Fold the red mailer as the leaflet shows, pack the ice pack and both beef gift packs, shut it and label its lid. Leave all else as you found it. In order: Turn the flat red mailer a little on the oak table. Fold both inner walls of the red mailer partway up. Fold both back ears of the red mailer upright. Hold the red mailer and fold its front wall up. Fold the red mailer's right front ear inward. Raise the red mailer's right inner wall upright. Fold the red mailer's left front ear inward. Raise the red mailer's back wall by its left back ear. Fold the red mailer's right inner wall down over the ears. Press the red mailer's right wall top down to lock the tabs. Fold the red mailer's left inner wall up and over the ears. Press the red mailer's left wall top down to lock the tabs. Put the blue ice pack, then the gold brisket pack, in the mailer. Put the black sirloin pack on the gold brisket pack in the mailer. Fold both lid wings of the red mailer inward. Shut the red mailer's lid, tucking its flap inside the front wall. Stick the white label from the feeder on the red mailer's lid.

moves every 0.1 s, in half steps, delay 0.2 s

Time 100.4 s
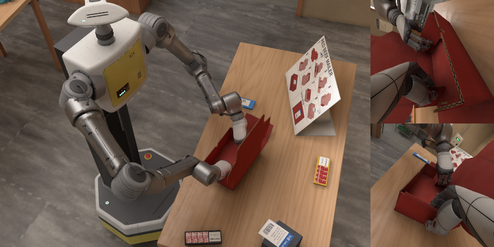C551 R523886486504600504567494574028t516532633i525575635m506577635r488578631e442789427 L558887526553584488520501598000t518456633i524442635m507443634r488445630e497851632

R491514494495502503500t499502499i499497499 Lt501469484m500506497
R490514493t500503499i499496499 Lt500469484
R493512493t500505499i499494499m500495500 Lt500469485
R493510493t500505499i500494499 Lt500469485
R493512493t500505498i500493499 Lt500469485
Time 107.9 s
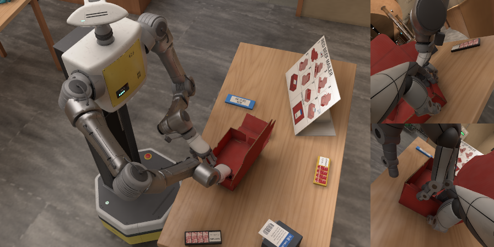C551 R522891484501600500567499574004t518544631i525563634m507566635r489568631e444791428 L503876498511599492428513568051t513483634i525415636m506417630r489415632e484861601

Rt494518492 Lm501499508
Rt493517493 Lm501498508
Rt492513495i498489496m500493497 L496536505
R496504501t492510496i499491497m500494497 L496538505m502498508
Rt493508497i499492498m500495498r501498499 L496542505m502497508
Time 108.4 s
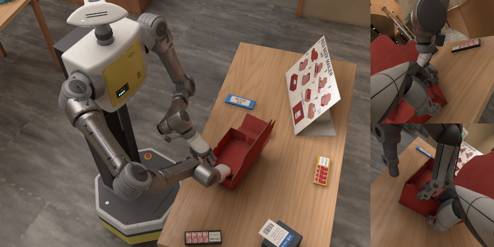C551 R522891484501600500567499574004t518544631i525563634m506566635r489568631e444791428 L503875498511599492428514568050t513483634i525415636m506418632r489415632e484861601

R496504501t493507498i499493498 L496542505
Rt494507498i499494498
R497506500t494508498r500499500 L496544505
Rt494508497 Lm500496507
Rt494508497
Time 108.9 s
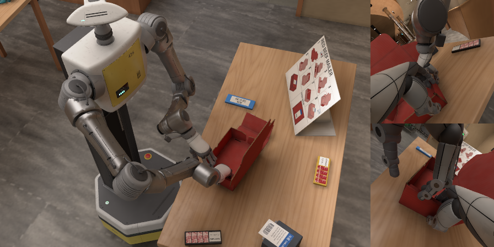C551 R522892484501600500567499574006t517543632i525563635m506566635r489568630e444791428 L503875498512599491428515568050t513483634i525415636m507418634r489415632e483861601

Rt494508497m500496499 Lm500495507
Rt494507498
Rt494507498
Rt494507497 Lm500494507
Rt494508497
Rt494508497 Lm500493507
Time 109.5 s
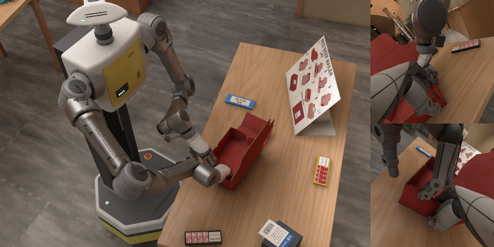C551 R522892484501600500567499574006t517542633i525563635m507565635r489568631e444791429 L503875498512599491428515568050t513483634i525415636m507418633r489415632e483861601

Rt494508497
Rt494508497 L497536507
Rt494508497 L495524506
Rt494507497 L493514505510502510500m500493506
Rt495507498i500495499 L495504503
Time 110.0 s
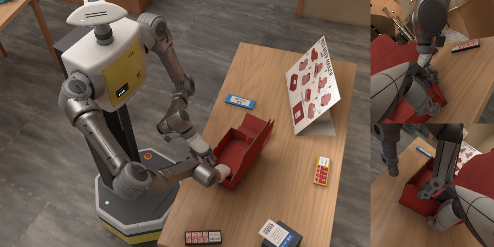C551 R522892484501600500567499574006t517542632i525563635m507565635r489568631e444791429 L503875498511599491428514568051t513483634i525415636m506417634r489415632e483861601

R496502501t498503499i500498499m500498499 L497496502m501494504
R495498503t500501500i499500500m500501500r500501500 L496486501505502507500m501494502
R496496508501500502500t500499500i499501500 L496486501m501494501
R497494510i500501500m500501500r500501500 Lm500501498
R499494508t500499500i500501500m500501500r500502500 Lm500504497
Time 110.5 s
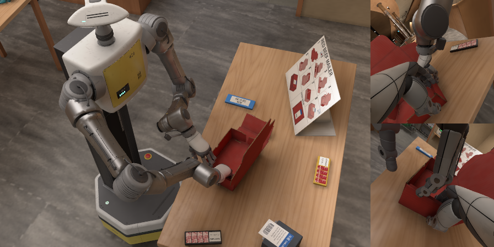C551 R522892484501600500567500574007t517541633i525564635m507566635r489568631e443792428 L502872498507600495428509569054t513483634i525415636m507410640r489415632e483861599

Ri500501500m500501500 Lm499505497
Rm500501500r500501500 Lm500503498
Rr500499500
Rr500498500 Lm500500499
Rr500497500
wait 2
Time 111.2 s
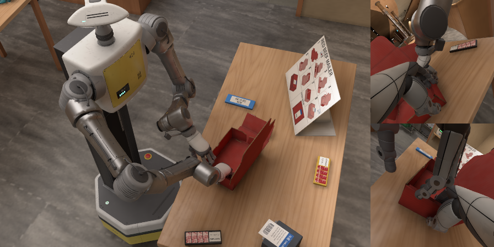C551 R522891485500600500567499574011t517540633i525566635m507568636r489569631e444791428 L502872498507600495428508569052t513483634i525415636m507415635r489415632e483861598

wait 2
R497500502r500499500 L500498503
R495498503
Rt500500499
hold
Rt500500499r500499499
Rt499494502m500499500r499499500 L500498503t500499500i500501500m500501500r500501500
R498498504t499498502i500497500m500495500r499497501 L505486507500502500500t501495500i500505500m500504500r500504500
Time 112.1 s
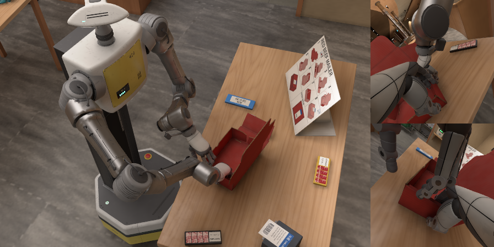C551 R521891485500600501567499574011t517539632i525566635m507568636r489567631e443791428 L502872499507600495428508569052t513483634i525415636m507415635r489415632e483861598

R496496505i500496500m500494500 L515468511498506501500t501492500i500508500m500507500r500508500e528490502
R496494508500502500500t500503500i500496500m500494499r500495500 L543470526498512504500t501495500i500506500m500505500r500505500e549484524
R496494508t501504500i500495500m500494499r500494500 L575480540500520507500t501496500i500506500m500505500r500505500e566476554
R497496507t500499500i500496500m500499500r500494500 L593488551499526508500t501496500m500505500r500504500e577464573
Ri500495500r500500499 L597488553499528508500m500501500
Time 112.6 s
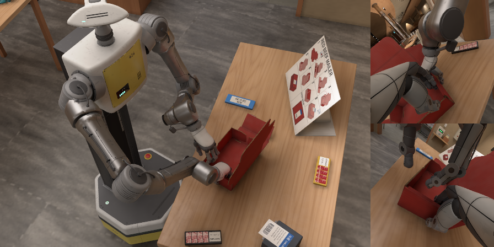C551 R521890486500600501568499574009t516537634i525561635m507562636r488563632e442792428 L508867502504600494433507574038t514477634i525423636m507422635r489422632e489859601

R498498504t500503500i500499500m500499500r500498499 L592490553499528508500t500499500m500501500r500501500
Rt501510498i499498499m500497499r500498499 L585492550497528507500t500499500m500501500
Rt502515496i499495497m499496498r500498499 L580496551496530505500m500502500
Rt502516495i499492497m499496498r500497499 L579502552496534501500
Rt501515495 L576506554496536498500r500501500
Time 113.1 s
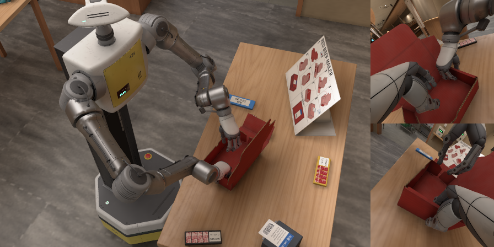C551 R521890486500600501568499574006t516537635i525558635m507560635r488561632e442792428 L533865516495600494455504589031t515473634i525426636m506425635r489425632e508847621

Rt501515495i498492497m500495498 L572508552496536498500
Rt501515495 L559508544496536498500
Rt501515495 L544506535496536498500
Rt501515495 L527506525497534490500
Rt501515495 L514504517496530481500
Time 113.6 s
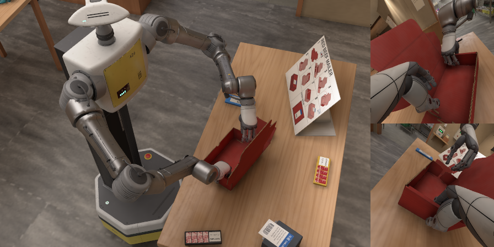C551 R521890487500600500568499574005t516538634i524558635m506559635r488560631e442792428 L552867529494600492488507599031t515473634i525426636m506426635r489426631e522829638

Rt501515495 L508506514497528478500
Rt501515495 L502510513497528475500
Rt500515495 L499512513497528475500
Rt500515495 L498512511497528475500
Rt500515495r501497499 L497512510497528475500
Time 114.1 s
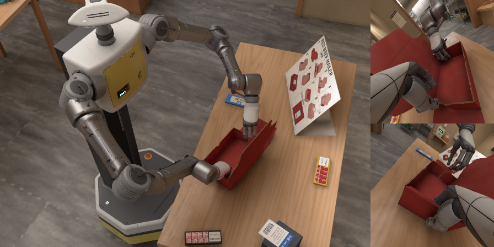C551 R521890487500600500568499574005t516538634i524558635m506559635r488560631e442792428 L557869533510599488518510598031t515473634i525426636m506426635r489426631e525822643

Rt500515495 L494510509495528476500
Rt500515495m500496499r500497499 L493508507495528476500
Rt500515495 L493508507497528475500
Rt500515495 L495510506497530475500e499496506
Rt500515495 L495510506497528478500
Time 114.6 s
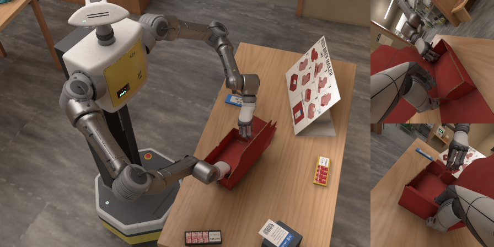C551 R521890487500600501568499574005t516538634i524558635m507559635r489560631e442792428 L557872535529594479545506589031t515473634i525426636m506426635r489426631e524819648

Rt500515495 L496506505498520484500
Rt500515495
Rt500515495
Rt499515495i499493497
Rt499515495
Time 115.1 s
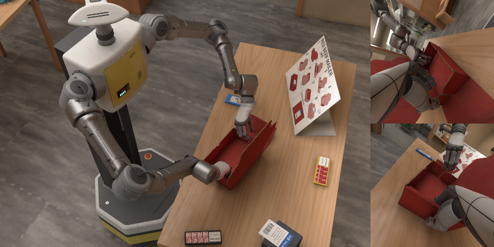C551 R521890487500600500568499574005t516537634i524558635m507559636r488560631e442792428 L557874536537588472561500580031t515473634i525426636m506426635r489426631e524817649

Rt499515495
Rt499515495
R494498499t499515495 L494496499
Rt499515495
Rt499515495
Rt499515495
Rt499515495
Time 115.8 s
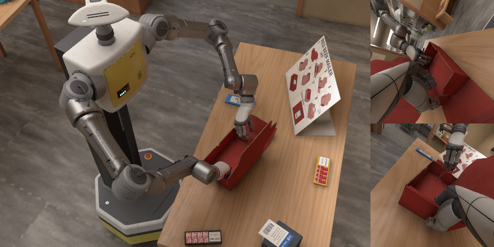C551 R521890486500600500568499574005t516538634i525558635m507559636r488560631e442792427 L557874536537589472561500580031t515473634i525426636m506426635r489426631e524818649

Rt499515495 L499500496
Rt499515495 L503504483500496500500
Rt499515495 L507512475502494499500
Rt498515495 L510524476502496499500
Rt498515495m500496498 L513532483
Rt498515495 L514534485
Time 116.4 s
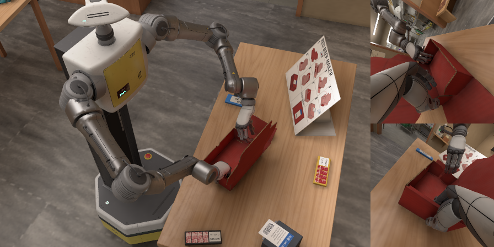C551 R521890486500600500568499574005t516538634i525558635m507559636r488560631e442792427 L558876533538589474558499581031t515473634i525426636m506426635r489426631e524820646

Rt498515495 L512530489
Rt498515495 L505518494
R497496500t498515495
Rt498515495
Rt498515495 Lt501497500i500503500m500502500r500503500
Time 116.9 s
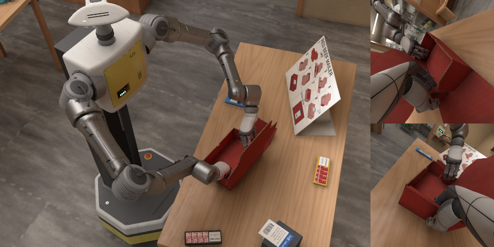C551 R521890486500600500568499574005t516538634i525558635m507559635r488560631e442792427 L562884530538589474558499581031t515473634i525426636m506426635r489426631e525824641

Rt498515495i499494498 Lt501494500i500506500m500505500r500505500
Rt498515495 Li500506500m500505500r500505500
Rt498515495 Lt501495500i500506500m500505500r500506500
Rt498515495 Lt501495500i500506500m500505500r500506500
Rt498515495r500497499 Lt501495500i500506500m500505500r500506500
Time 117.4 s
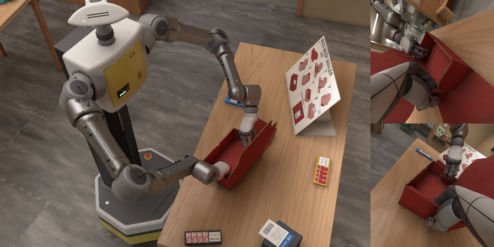C551 R521890486500600501568499574005t516538634i525558635m507559635r488560631e442792427 L562884530538589474558499581020t516467634i525432636m506431635r489431632e525824641

Rt498515495 Lt501495500i499506500m500505500r500506500
Rt498515495 Lt501495500i499506500m500505500r500506500
Rt497515495 Lt501495500i500507500m500505500r500506500
Rt497515495 Lt501495500m500505500r500505500
Rt497515495 L496498501499498498500t500500499m500505500r500501499
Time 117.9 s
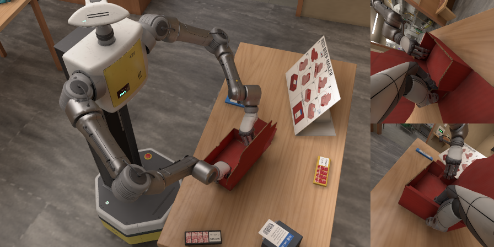C551 R521890486500600500568499574005t516538634i525558635m507559635r488560631e442792427 L562884530538589474558499581004t517460635i525441636m506439635r489441632e525824641

Rt497515495 L494504502497494495500t501491497i498507498m500501499r500503499
Rt497515495r501496498 L491510501495492493500t502479492i497512495m500503497r500504498
Rt497515495 L490512500494492492500t504468486i496516492m499506496r500505498
Rt497515495 L489514498493492493500t504468485i496516492r500505498
Rt497515495r500497499 L490514500493492493500t504469486i496517492r500505498
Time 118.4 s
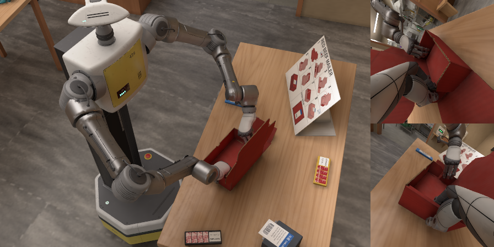C551 R521890486500600501568499574005t516538634i525558635m507559635r489560631e442792427 L561885530542587473555499584000t517459634i525445636m507443634r489443632e522826642

Rt497515495 L491516501495494493500t503470486m500506497
Rt497515495 Lt504469486
Rt497515495 Lt503470486i496518492
Rt497515495 L495514503501498502500t504470486
Rt497515495 Lt504470486
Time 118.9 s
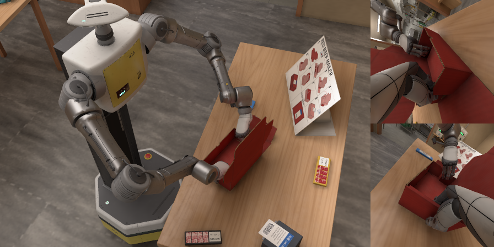C551 R521890486500600501568499574005t516538634i525558635m507559635r489560631e442792428 L560886529548583471551500586000t517458634i524445636m506443634r489443632e516832644

Rt497515495 Lt503470486i498519491
Rt497515495 Lt503470486
Rt497520493i498490496m499494497r500496498 Lt503470486
Rt499530487i497485493m499491496r500494497 Lt503470486i495517492
R498498501t500533485i497483492m499490495 Lt503469486i495517492
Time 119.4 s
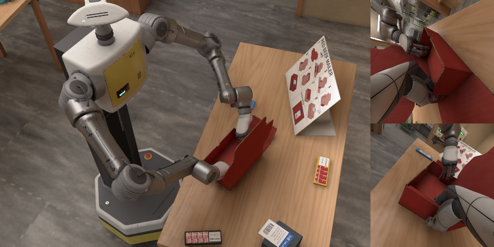C551 R521890486500600501568499574005t516538634i525558635m507559635r489560631e442792428 L560886529548583471550500586000t517458634i526446636m506444634r489443632e516832643

Rt500533485 Lt504469485
Rt500533485r500495498 Lt504469485
R498500501t500533485i496484493 Lt504469486
R498504501t500533485 Lt504470486
R498506501t500533485 Lt504470486
R498506501t500533485 Lt504470486
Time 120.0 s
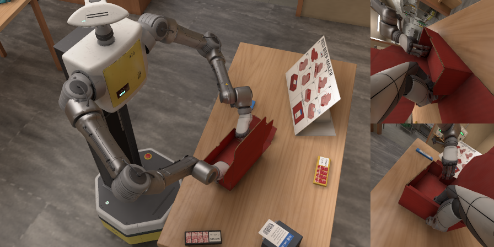C551 R521890486500600501568499574004t517538634i525558635m506559635r489560631e442792428 L560886529548583471550500586000t517458634i524445636m506443634r489443632e516832644

R498508501t500533485 Lt504470486
R498510501498502501500t499533485 Lt504470486
Rt499533485 Lt504470486
Rt499533485 Lt504470486
Rt499533485 Lt504470486
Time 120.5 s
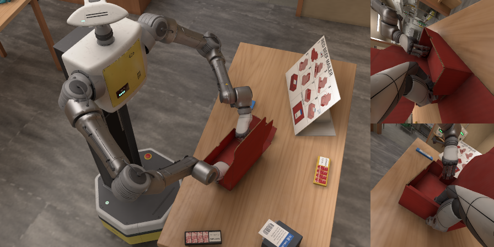C551 R521890486500600500568500574003t517538634i524557635m506559635r489559631e442793428 L560886529548583471551500586000t517458634i524445636m506443634r489443632e516832643

Rt499533485 Lt504470486
Rt499533485 Lt504470486
Rt499533485 Lt504470486
Rt499533485 L500500500500500500500t504470486
Rt499533485 Lt503470486
Rt499533485 Lt503470486
Rt499533485 Lt503470486
Rt499533485 L500500500500500500500t503470486
Rt499533485 Lt503470486
Rt499533485 Lt503470486
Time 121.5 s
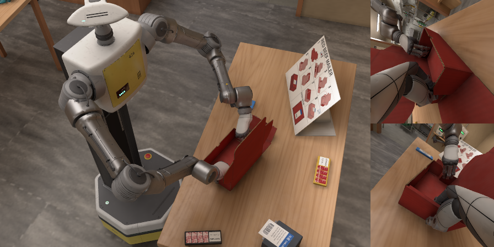C551 R521890486500600500568500573003t517538634i524557635m506558635r489559631e442793428 L560886529548583471551500586000t517458634i524445636m506443634r489443632e516832643

Rt498533485 Lt503470486
Rt498533485 L500500500500500500500t503470486
Rt498533484 Lt503470486
Rt498533484 Lt503470486
Rt498533485 Lt503470486
Rt498533485m500492496 Lt503471487
Rt498533485 Lt501486495i499509497m500503499r500502499
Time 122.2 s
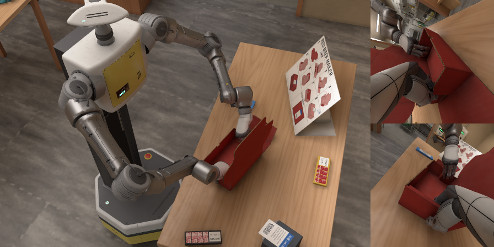C551 R521890487500600500568500573003t517538634i524557635m506558635r489559631e442793428 L560885529548583471551500586000t517458634i524445636m506443634r489443632e516831643

Rt498534485 Lt500501500i500499500m500500501r500499500
Rt498534485 Lm500499500
Rt498534485 L500500500i500496501r500499500
Rt498534485 Lt500499499i500497500m500498499r500499500
Rt498534485 Lt500500499i500493501m500498500r500498500
Rt498534485 Lt499503499i500492499m500495500r500494500
Rt498534485m499492497 Lt499507500i501484499m500491501r500491500
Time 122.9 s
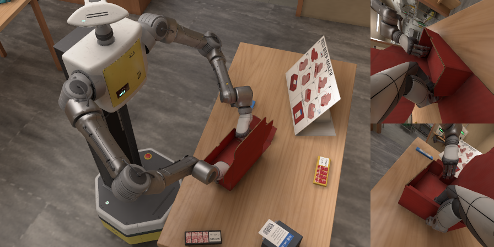C551 R521890487500600500568500573003t517538634i524557635m507558635r489559631e442793428 L560885530548583472551500586002t517461634i524444636m506442634r489441632e516831643

Rt498534485i498485494 Li501487499m500493501
Rt498534485 Lt500503501i501495500
Rt497534485i497486494 Lt500499500i500501500
Rt498534485i495487494 L497498500t500499500i500502500m500499500r500499500
Rt498534485 L489476505498498501500t500503500i500497500m500495500r500496500
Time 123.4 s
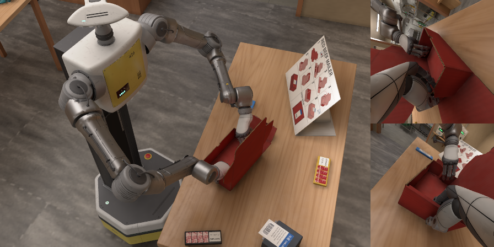C551 R521890486500600500568500573003t516538634i527557635m507558635r489559631e442793428 L560886529548583471551500586020t516468634i525430636m506433635r489432632e516831643

Rt498534485 L478442513t499507500i500493500m500492500r500492500
Rt498534484i497486493 L472424515501498502500t498510500i500490500m500490500r500490500
Rt498534485 L473426510501496502500t498510500i500489500m500489500r500489500
Rt497534485 L467442499499488506500t498509500i500490500m500490500r500491500
Rt497534485 L459462487498478514500i500494500
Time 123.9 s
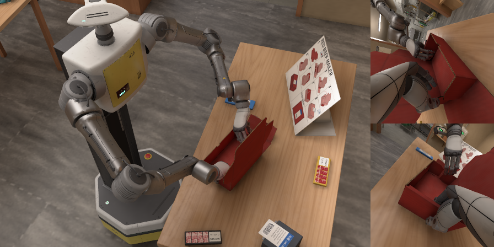C551 R521890487500600500568500573003t516538634i524557635m507558635r489559631e442793428 L556875532548583472550501587032t515474634i525425636m506425635r489424632e516829648

Rt497534485 L454480481496470518500
Rt497534485 L455490478497466517500
Rt497534485 L454494477497468517500
Rt497534485 L454496477497468517500e448562451
Rt497534485 L457496477496468518500e446560448
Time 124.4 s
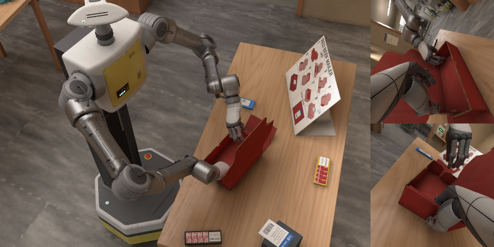C551 R521890487500600500568500573003t516538634i524557635m507558635r489559631e442793428 L546866529543588480530507595051t513482634i525416636m506415635r489415632e509837644

Rt497534485 L458496479496468518500
Rt497534485 L458496479497468517500
Rt497534485m499492496 L455496478498466518500
Rt497534485i498486494 L455496478498468518500
Rt497534485 L455496478497468517500
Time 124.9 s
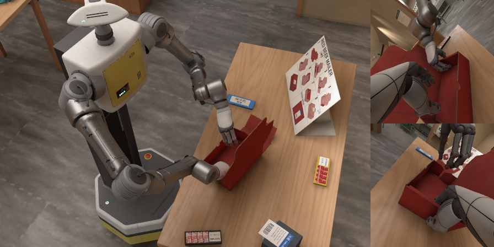C551 R521890487500600500568500573003t516538634i524557635m507558635r489559631e442793428 L534866524532594488498513599051t513482634i525416636m506415635r489415632e495852631

Rt497534485 L458496479497468517500
Rt497534484i497487494 L458496479497468517500
Rt497534484 L455498478497468517500
Rt497534485 L451498476498468518500e449516443
Rt497533485 L450502472497468517500e475508454
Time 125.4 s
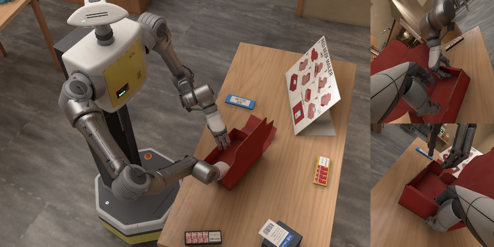C551 R521890486500600500568500573003t516538634i526557635m507558635r489559631e442793428 L521865518518598493465513593051t513482634i525416636m506415635r489415632e480861616

Rt497533485 L452508463498472511500e500502468
R497508500500500500500t497533485 L449516453499476508500e518498470
Rt497533485 L444524439499480506500e529494465
Rt497533485 L454532449498486501500e538492478
Rt497533485 L478538476e528494502
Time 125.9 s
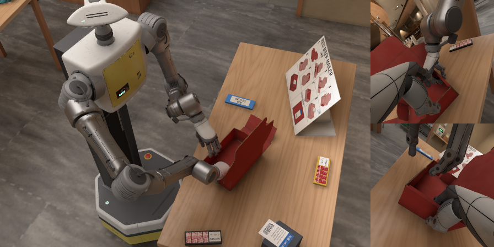C551 R521890486501600500568500573003t517538634i526557635m507558635r489559631e442793428 L507867509507600495439509579051t513482634i525416636m506415635r489415632e474863604

Rt497533485 L496534498e510498515
Rt497533485 L501526504500500503500e500498514
Rt497533485 L501518502
Rt497533485 L500522503
Rt497533485 L500528503m500500502
